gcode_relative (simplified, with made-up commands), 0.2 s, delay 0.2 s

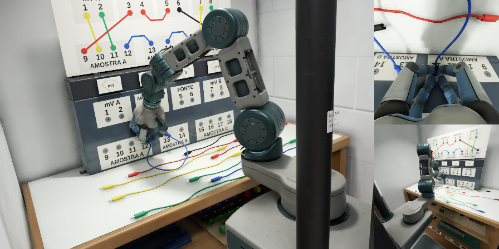R 671 135 95, 54 1 -84, 57 73 38, 18, tips 0 -20 158, 20 0 158, 0 17 157, -16 0 156. Base. Camera -340 549 441, 83 -49 -28, -53 -84 -10

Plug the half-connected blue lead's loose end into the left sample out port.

G91 G1 X-5.2 Y0.0 Z7.1 A-0.1 B0.2 C-0.4 S22.8
M100 (middle) 0.0 1.6 -0.8
M100 (ring) -1.5 0.0 0.1
